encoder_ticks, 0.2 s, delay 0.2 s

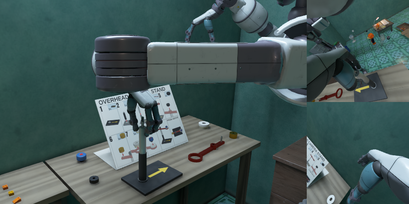R joints 81 72 -25 124 -106 96 -140, 592 -382 467, 0 0 -100, 100 0 0, 119, tips 21 -14 152, 34 130 154, 9 130 155. L joints 117 51 -102 108 118 -104 -128, 544 248 224, 0 0 -100, 99 -11 0, 37, tips 22 -29 153, 34 -87 155, 9 -86 154. Torso joints 478. Camera 33 1043 627, 48 -82 -31, -86 -51 1
2965,2871,1760,3462,844,3140,461,119,21,-14,152,34,130,154,9,130,155,3380,2625,886,3277,3396,860,596,37,22,-29,153,34,-87,155,9,-86,154,478

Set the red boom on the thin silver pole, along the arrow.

2963,2872,1761,3463,845,3139,461,119,21,-14,152,34,130,154,8,130,155,3418,2629,902,3282,3436,827,612,54,22,-21,153,34,-96,155,9,-95,154,478
